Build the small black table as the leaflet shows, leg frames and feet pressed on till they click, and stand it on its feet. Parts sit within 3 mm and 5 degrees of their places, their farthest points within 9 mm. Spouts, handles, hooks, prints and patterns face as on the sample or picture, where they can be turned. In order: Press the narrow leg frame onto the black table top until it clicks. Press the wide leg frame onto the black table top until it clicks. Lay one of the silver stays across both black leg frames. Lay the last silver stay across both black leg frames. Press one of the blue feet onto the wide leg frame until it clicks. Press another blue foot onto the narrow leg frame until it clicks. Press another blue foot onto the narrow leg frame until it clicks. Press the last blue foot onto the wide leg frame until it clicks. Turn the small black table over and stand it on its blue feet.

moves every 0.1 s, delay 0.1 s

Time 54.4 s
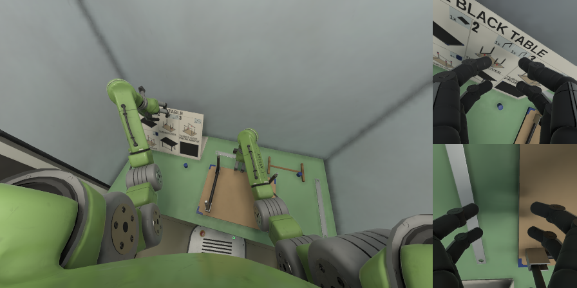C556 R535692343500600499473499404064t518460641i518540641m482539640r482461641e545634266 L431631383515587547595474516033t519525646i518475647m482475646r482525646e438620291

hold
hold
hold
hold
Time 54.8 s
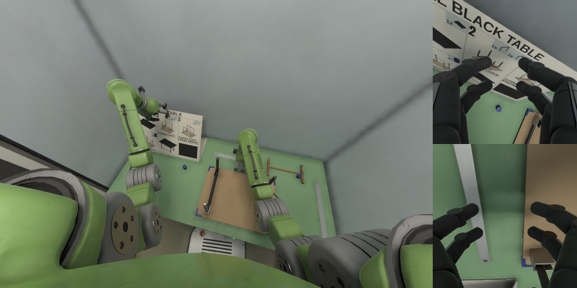C556 R535692344500600500473500404064t518460641i518540641m482539640r482461641e546635267 L431631384516586548595474516033t519525646i518475647m482475646r482525646e439620293

hold
hold
hold
hold
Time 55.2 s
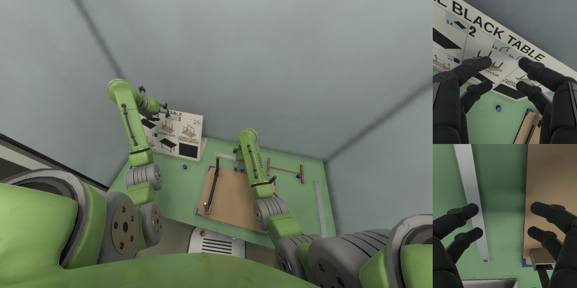C556 R535692344500600500473500404064t518460641i518540641m482539640r482461641e546634268 L431631384516587547595474516033t519525646i518475647m482475646r482525646e439620293

hold
hold
R501501506
R501503515
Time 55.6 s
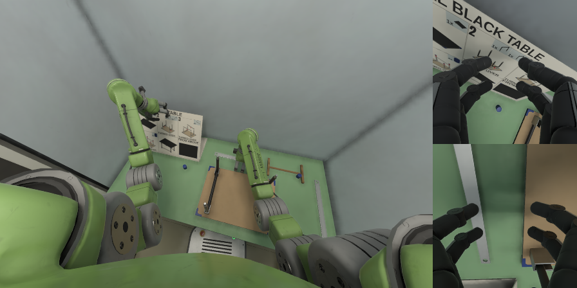C556 R535692344500600500473500404064t518460641i518540641m482539640r482461641e546635268 L431631384516586548595474516033t519525646i518475647m482475646r482525646e439620294

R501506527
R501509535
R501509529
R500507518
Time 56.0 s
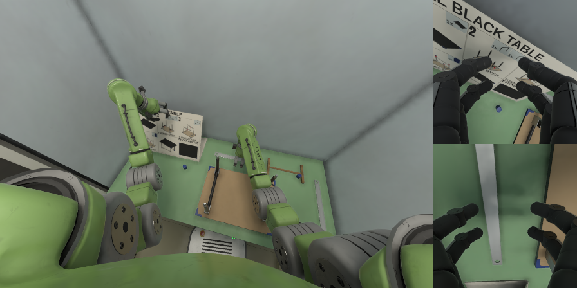C556 R536694353500600499473499404064t518460641i518540641m482539640r482461641e545631279 L431631385516587548595474516033t519525646i518475647m482475646r482525646e439620293

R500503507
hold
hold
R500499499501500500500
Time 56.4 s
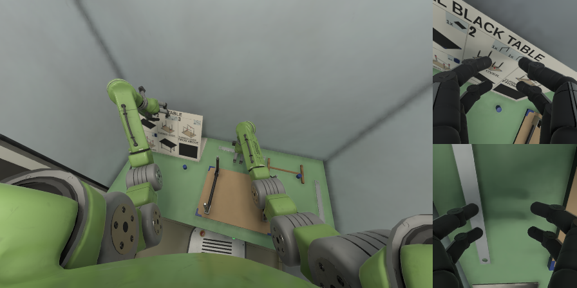C556 R536697360500600499473499404064t518460641i518540641m482539640r482461641e545629283 L431631384516587548595474516033t519525646i518475647m482475646r482525646e439620293

R501499500t500502498i500497496m500497496r500503496
R506499503t500505495i500497498m500497498r500503498
R512498507t500508498i500489498m500489498r500511498
R520496511t500500499i500498497m500498497r500501497
